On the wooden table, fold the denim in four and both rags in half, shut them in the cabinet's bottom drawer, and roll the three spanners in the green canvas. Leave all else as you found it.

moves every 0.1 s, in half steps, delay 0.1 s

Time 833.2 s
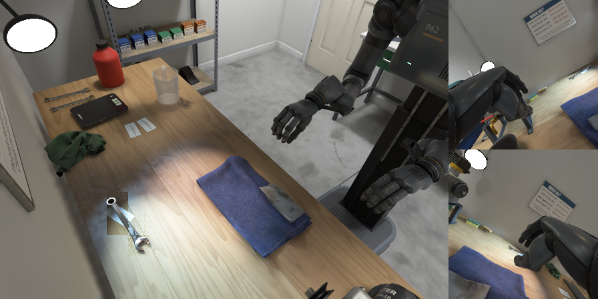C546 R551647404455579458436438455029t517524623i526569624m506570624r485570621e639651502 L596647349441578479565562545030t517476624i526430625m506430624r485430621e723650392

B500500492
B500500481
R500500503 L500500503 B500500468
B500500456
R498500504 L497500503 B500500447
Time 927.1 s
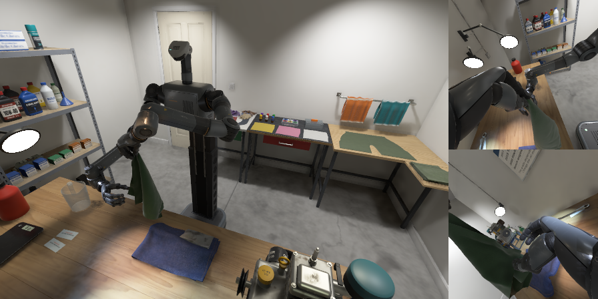C529 R381671434600503499499500400045t517516624i526578624m506578625r485578621e363639536 L405612434495594535599509491000t514458624i524451625m506447626r487452621e505593456

R530500500
R528502498
R516502500
R506500501
hold
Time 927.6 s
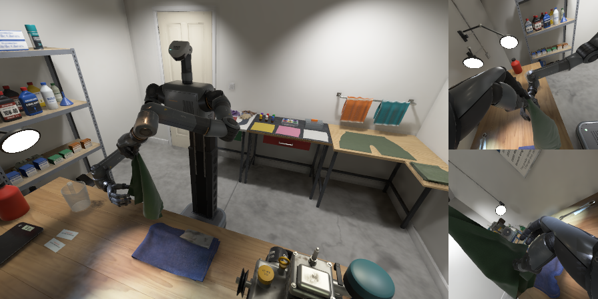C529 R387672434600503499499500400045t517516624i526578624m506578625r485578621e366642539 L405612434495594535599509491000t514458624i524451625m506447626r487452621e505593456

hold
hold
hold
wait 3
Rt500506500i500496500m500495500r500495500
hold
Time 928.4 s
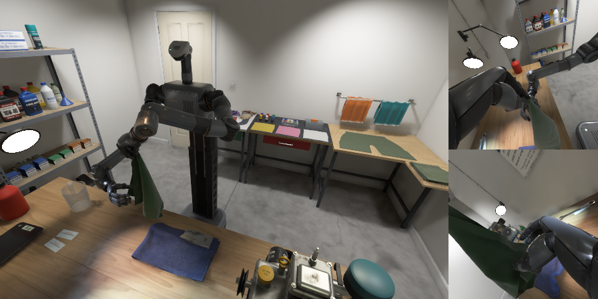C529 R387671435600503499499500400045t517516624i526578624m506578625r485578621e366642539 L405612434495594535599509491000t514458624i524451625m506447626r487452621e505593456

Ri500496500m500495500r500495500
Rt500504500i500496500m500495500r500494500
Rt500504500i500496500m500495500r501494500
Ri500496500m500495500r501494500
Rt500504500i500496500m500494500r501494500
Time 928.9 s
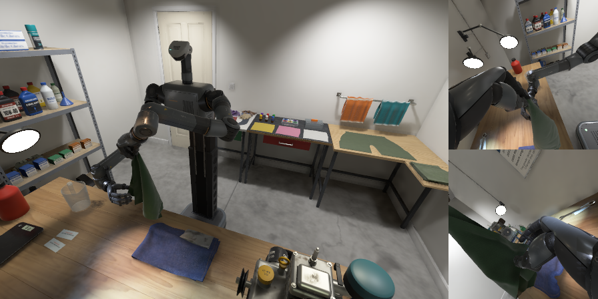C529 R387671435600503499499500400029t517524624i526570624m506569625r486568621e366642539 L405612434495594535599509491000t514458624i524451625m506447626r487452621e505593456

Rt500504500i500496500m500494500r501494500
Rt500504500m500494500r501494500
Rt500504500i500496501m500494500r501494500
Rt500504500m500494500r501494500
Rt500505500i500496500m500494500r501494500
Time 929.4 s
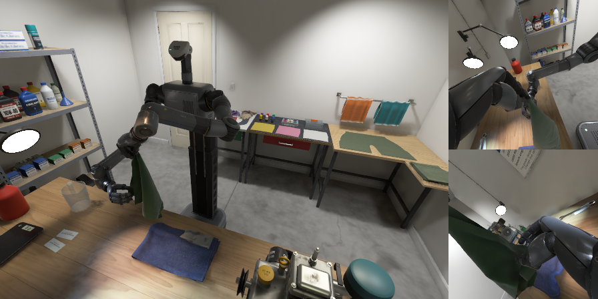C529 R387671435600503499499500400018t517529624i525566625m506561625r486560621e366642539 L405612434495594535599509491000t514458624i524451625m506447626r487452621e505593456

Rt500505500i499493500m500494500r501494499
Rt500505500i499493500m500494500r500495499
Rt500505500i499494500m500495500
Rt500505500i499493500m500494500r500495500
Rt500505500i499493500m500494500
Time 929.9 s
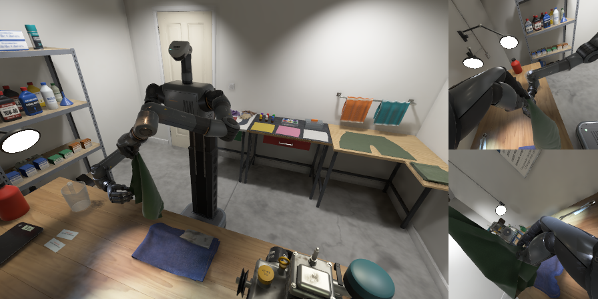C529 R387671435600503499499500400002t517536624i524557625m506552625r487552621e366642539 L405612434495594535599509491000t514458624i524451625m506447626r487452621e505593456

Rt500505500i499493499m500496499r500496500
Rt500506500i499493498
Rt500508499
Rt501516495i499490497m500494497
Rt503529486i498482492m500489494
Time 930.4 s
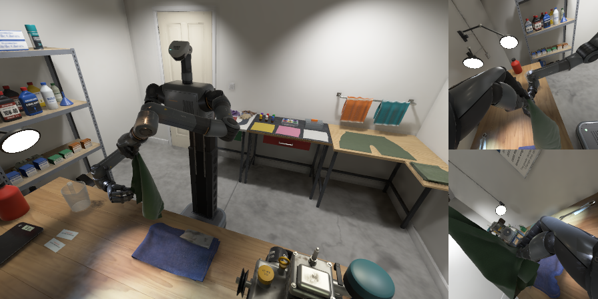C529 R387671435600503499499500400000t517538625i524552625m506550626r487548621e366642539 L405612434495594535599509491000t514458624i524451625m506447626r487452621e505593456

Rt505539478i498475488m500486492
hold
hold
hold
hold
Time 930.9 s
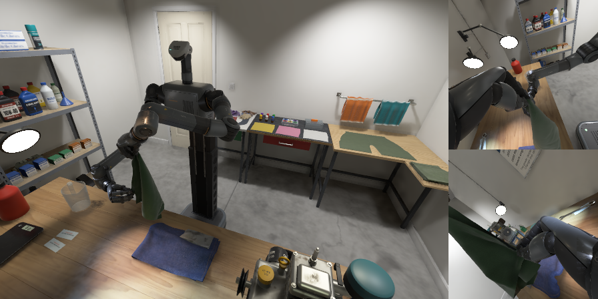C529 R387671435600503499499500400000t517541624i524551625m506549625r487548621e366642539 L405612434495594535599509491000t514458624i524451625m506447626r487452621e505593456

hold
hold
hold
hold
hold
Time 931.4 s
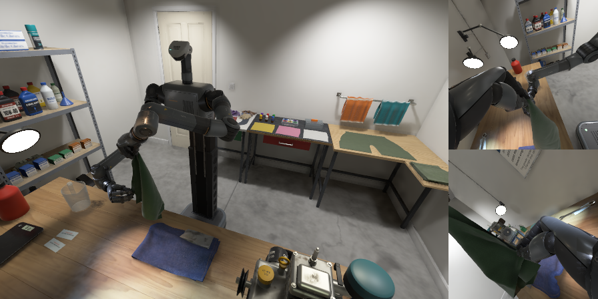C529 R387671435600503499499500400000t517541624i524551625m506549625r487548621e366642539 L405612434495594535599509491000t514458624i524451625m506447626r487452621e505593456

R484494504501502508500 L500508498500488498500
R471486508502504516500 L499516496500478498500
R465482513501506518500 L499518496500474498500
R467482513501506518500 L499518496500474498500
R467482511502506518500 L499520496500474498500
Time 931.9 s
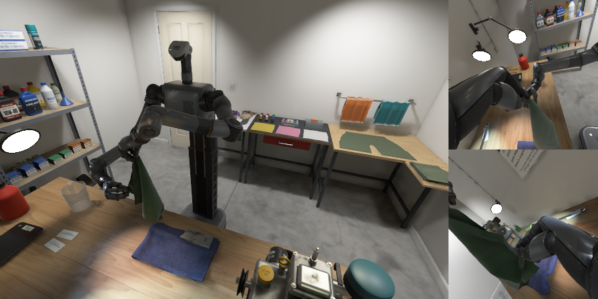C529 R381669436599514495495500400000t517541624i524551625m506549625r487548621e363644543 L405615433491594533599507507000t514458624i524451625m506447626r487452621e509594457

R467482509502506518500 L499520496500474498500
R467484511502506518500t506536480 L499520494500472498500e525496507
R467482511501506518500e471496526 L499518494500474500500
R467482511501506518500 L499518496500474500500
R467484511502506518500 L499518496500474498500
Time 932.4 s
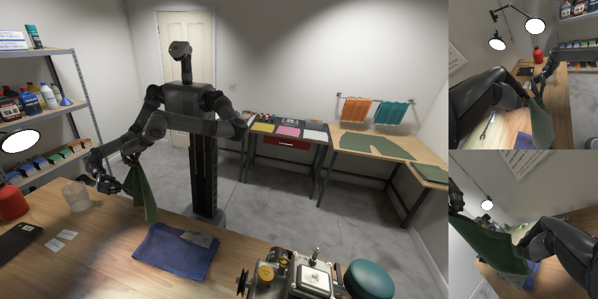C529 R372665439595531490490501401000t517541624i524552625m506549625r487548621e357644551 L404621431484594530595506531000t514458624i524451625m506447626r487452621e515594459

R467484511502506518500 L499520496500474498500
R469482508501506518500 L497520496500474498500
R469484508501504518500 L499518494500472498500
R467484511503504520500 L499520494500472498500
R469478510505506522500 L495520497500474498500
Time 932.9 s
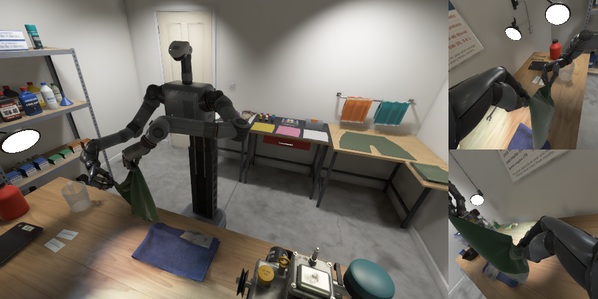C529 R362660442586549486484500401000t517541624i524552625m506549625r487548621e350641558 L404627429479594525582503557000t514458624i524451625m506447626r487452621e519596461

R471472508505508522500 L490522497500474498500
R469470508505508522500 L490522497500474498500
R469470508505508522500 L490524497500472498500
R471470508505508523500 L490522497500472500500
R471472508507508523500 L490522497502472500500
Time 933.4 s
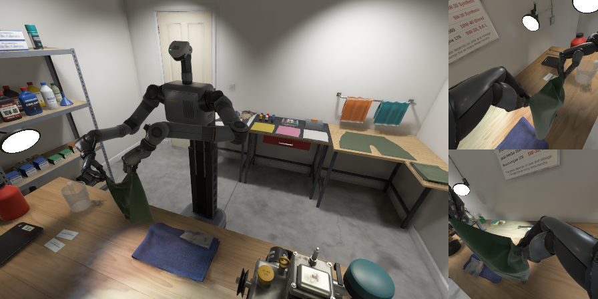C529 R354654443574565483477501403000t517541624i524552625m506549625r487548621e344638561 L401632429475595520568502574000t514458624i524451625m506447626r487452621e517599461

R471472508507508521500 L490522497502474498500
R471472508505508522500 L490524497500474498500
R471470506505506522500 L490524497500472498500
R471470506507506521500 L490522497500472498500
R471472508507508523500 L490522497500474498500e478514499
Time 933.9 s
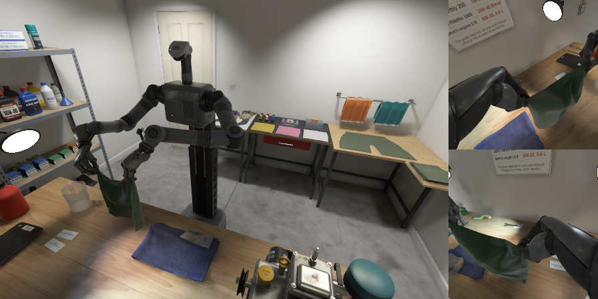C529 R346646445558579483471501404000t517541623i524552625m506549625r487548621e338632563 L398638427472595514547501588000t514458624i524451625m506447626r487452621e513605461

R473474508505508522500 L490522497502476500500e478512499
R484484504502504514500 L494512497500484500500
hold
hold
hold
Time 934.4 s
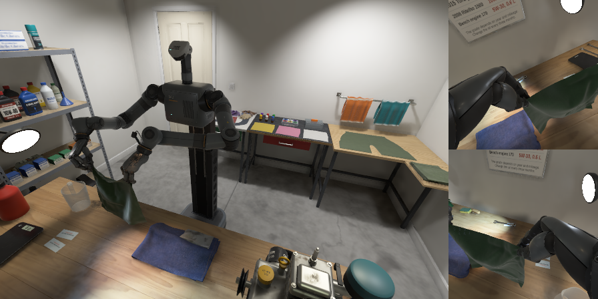C529 R341642447547587483466500406000t517542623i524552625m506549625r487548621e335628563 L396642427471595510533500594000t514458624i524451625m506448626r487452621e508608461

hold
hold
hold
hold
hold
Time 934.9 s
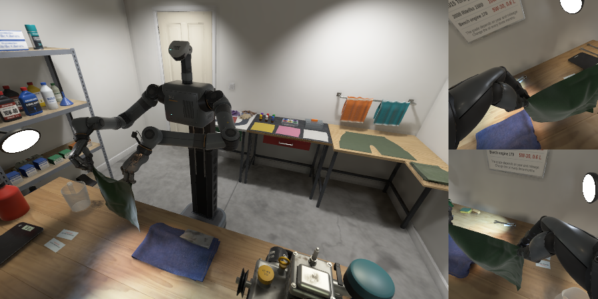C529 R341642447547587483467500406000t517542623i524552625m506549625r487548621e335628563 L396642427471595510534500594000t514458624i524451625m506448626r487452621e508608461

R500498500
hold
hold
hold
hold
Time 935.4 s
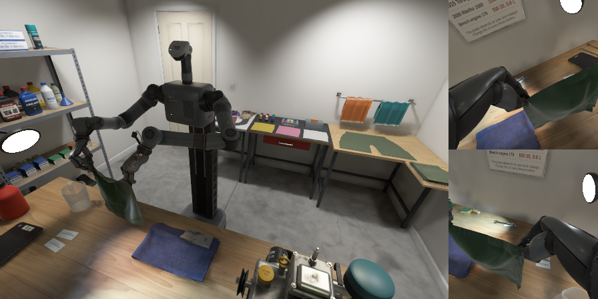C529 R341642447547587483467500406000t517542623i524552625m506549625r487548621e335628563 L396642427471595510534500594000t514458624i524451625m506448626r487452621e509608461

hold
hold
hold
hold
hold
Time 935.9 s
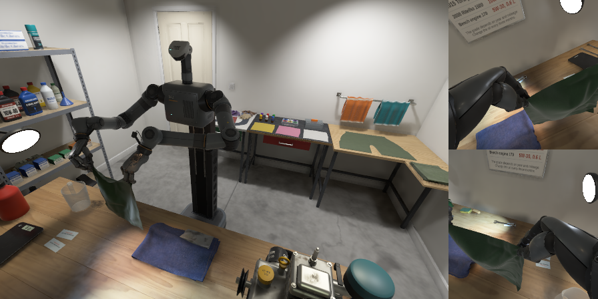C529 R341642447547587483467500406000t517542623i524552625m506549625r487548621e335628563 L396642427471595510534500594000t514458624i524451625m506448626r487452621e509608461

hold
hold
hold
hold
hold
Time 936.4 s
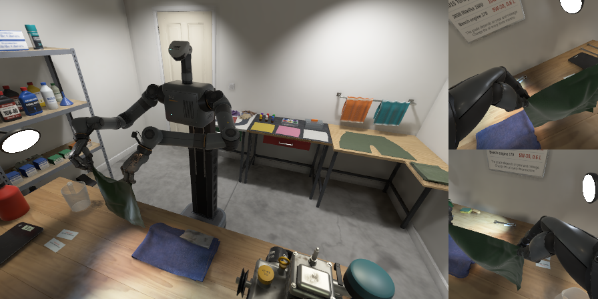C529 R341642447547587483467500406000t517542623i524552625m506549625r487548621e335628563 L396642427471595510534500594000t514458624i524451625m506448626r487452621e509608461

hold
hold
hold
hold
hold
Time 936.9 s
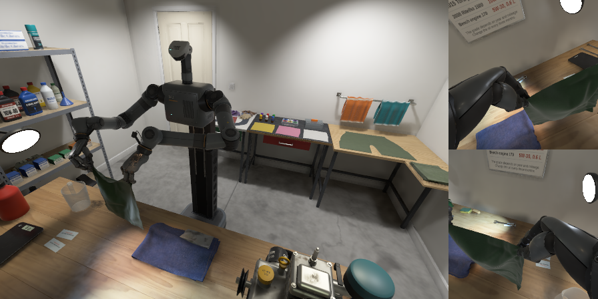C529 R341642447547587483467500406000t517542623i524552625m506549625r487548621e335628563 L396642427471595510534500594000t514458624i524451625m506448626r487452621e509608461

hold
hold
hold
R500500498 L500500498
R494504487 L494502487
R488506471498500500500 L488504471498500500500
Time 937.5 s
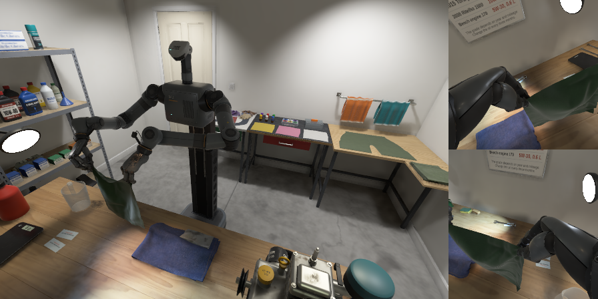C529 R341642446547587483466500406000t517542623i524552625m506549625r487548621e335628562 L396642426471595510534500594000t514458624i524451625m506448626r487452621e508608461

R487506463496500501500 L485508464496500501500
R485506462 L485508464
R485506464496500503500 L487506463496498503500
R487506465 L487506465
R487506467496502501500 L487506467496500501500
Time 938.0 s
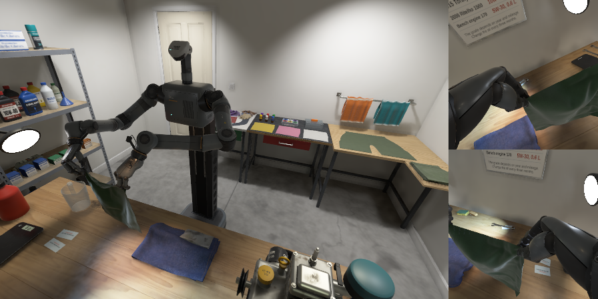C529 R337644437546587481467497406000t517542623i524552625m506549625r487548621e336627555 L392644417470595508534503594000t514458624i524451625m506448626r487452621e504608460

R487504465496502501500 L485506466496500501500
R487508465496500503500 L485506464496500503500
R485508464496500503500 L485506464496500503500
R485506464496500501500 L485506466496500501500
R487504465496500501500 L487506465496500501500e477494495
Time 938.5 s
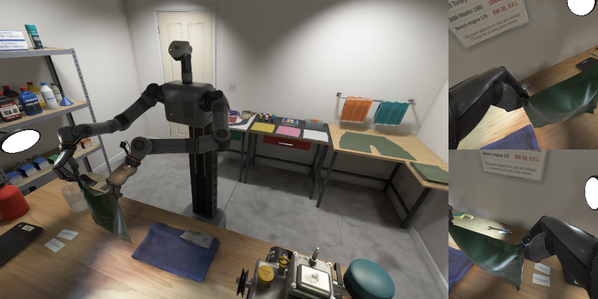C529 R332646427545586478467494406000t517542623i524552625m506549625r487548621e338624545 L388646407469595505534506594000t514458624i524451625m506448626r487452621e496608459

R487506467496502503500 L487506465494500503500e479494495
R487506465496502503500 L487506465
R485506466494500503500 L485506468496498501500
R485506464 L485504466496498501500
R487506465496500501500 L485506466496500503500
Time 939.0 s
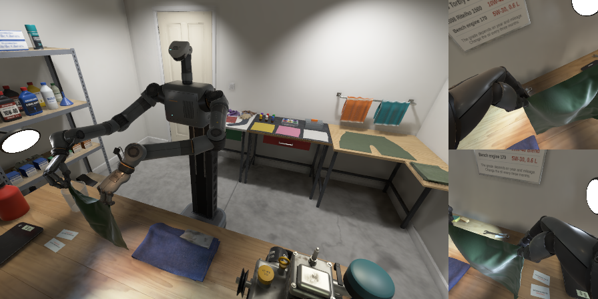C529 R329648418544586475467490406000t517542623i524552625m506549625r487548621e340622538 L384647398468595502534509594000t514458624i524451625m506448626r487452621e491607459

R487506465 L485506464496500503500
R487506465496502501500 L485506466496500501500
R487504467496502503500 L487506467496500501500
R493504481 L493502481
L497500494
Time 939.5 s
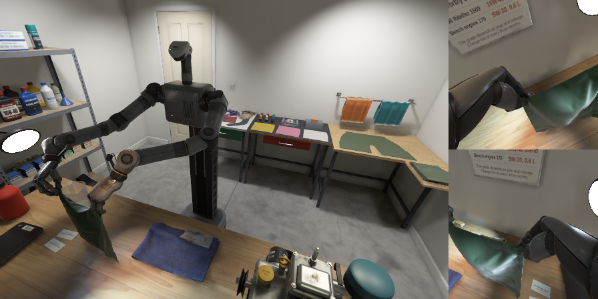C529 R325649408544586473466487407000t517542623i524552625m506549625r487548621e343616528 L380649388467594499534512593000t514458624i524451625m506448626r487452621e482606459

R500498502498500500500 L502500500498498500500
R500498502
hold
hold
L500500500
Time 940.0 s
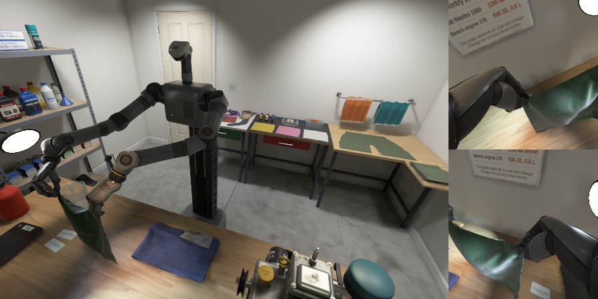C529 R324650408543586472466486407000t517542623i524552625m506549625r487548621e344616527 L380649388467594498533514593000t514458624i524451625m506448626r487452621e482606459

hold
hold
hold
hold
hold
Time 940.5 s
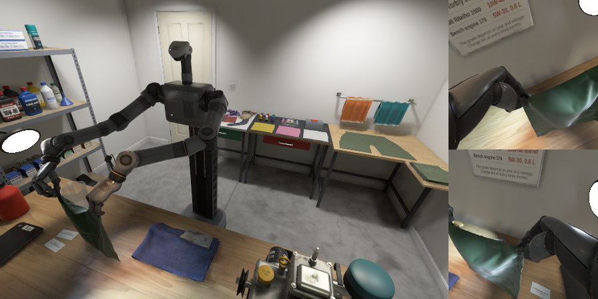C529 R324650408543586472466486407000t517542623i524552625m506549625r487548621e344616527 L380649388467594498533514593000t514458624i524451625m506448626r487452621e482606459

hold
hold
hold
hold
hold
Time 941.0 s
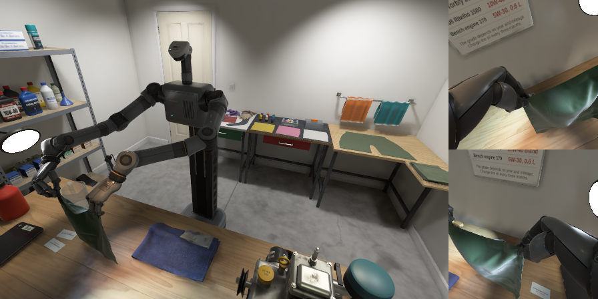C529 R324650407543586472466486407000t517542623i524552625m506549625r487548621e344616527 L380649388467594498533513593000t514458624i524451625m506448626r487452621e482606459

hold
R501510510498500500500 L503510510498500502500
R505522520496500503500 L507522519494500503500
R507526523494500503500 L509528523494500503500
R507524523492500501500 L508526525494500503500
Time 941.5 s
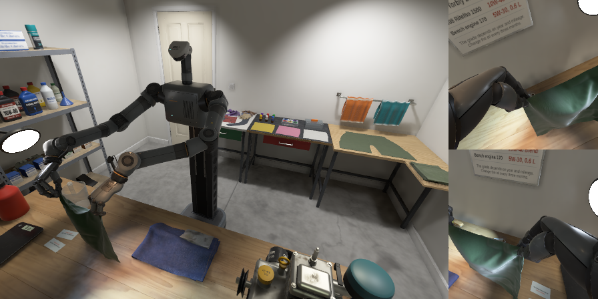C529 R325652409543586471467485407000t517542623i524552625m506549625r487548621e343619530 L380652389466594496533516593000t514458624i524451625m506448626r487452621e484609460

R507526523492500501500 L508528525494500503500
R507526523494500503500 L507528523494500503500
R508522527494500503500 L510522527494500503500e525518509
R511518535494500501500 L511516533494500503500
R513516539494500501500 L513516539494500503500
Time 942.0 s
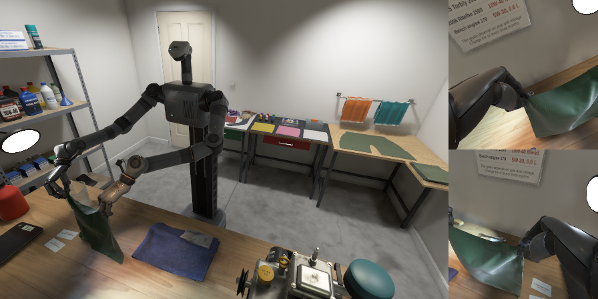C529 R327659416541585466467479408000t517542623i524552625m506549625r487548621e343627539 L382659396464593491533521592000t514458624i524451625m506448626r487452621e490615463

R513514539494500503500 L513514539494500503500
R511514537494500503500 L513516539494500501500
R511516535494500501500 L513516537494502501500
R511518533494500501500 L513516533494500503500
R513516533494500501500 L510516531494500503500
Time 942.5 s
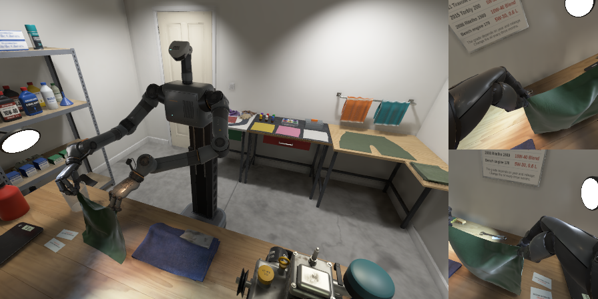C529 R331663426539583461468473409000t516542623i524552625m506549625r487548621e344634552 L386663406462591486533527591000t514458624i524451625m506448625r487452621e498622467

R512516531496500501500 L510516531496500503500
R510516531496500503500 L512516531496500501500e520514513
R510516531494500503500 L512516531494500501500e518512514
R510518531494500501500 L511518533494500503500
R510518531494500501500 L511518533494500503500
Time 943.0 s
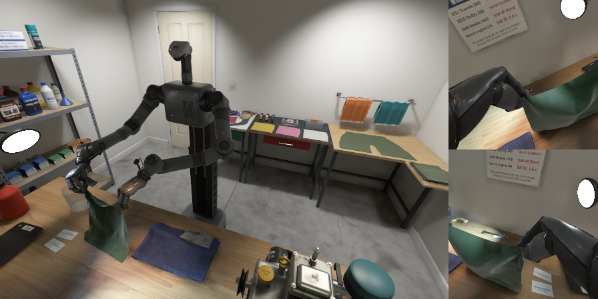C529 R334667434538582457468468411000t516542623i524552625m506549625r487548621e346639562 L389667414460590482532532589000t514458624i524451625m506448625r487452621e503627471

R510516531 L510516531
R511516533496500503500 L510516531496500503500
R510516531494500503500 L510518531494500503500
R510518529494500501500 L510518531494500501500
R510520527494500501500 L510520529496500501500
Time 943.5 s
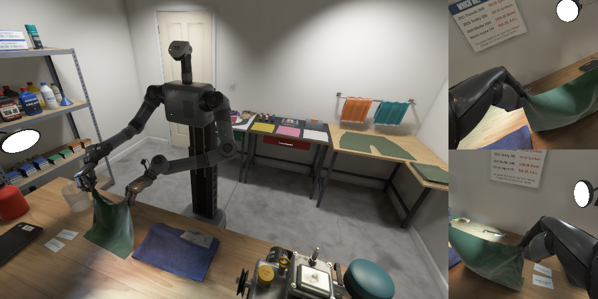C529 R337672443536581453469463412000t516542623i524552625m506549625r487548621e349642572 L392672423458588478531537588000t514458624i524451625m506448625r487452621e507632477

R510522527 L510522527496500503500e512512514
R510522529496500503500 L510522527496500503500
R510520527494500503500 L510520527494502501500
R510522527 L510522529
R510522529496500501500 L510522529496500503500
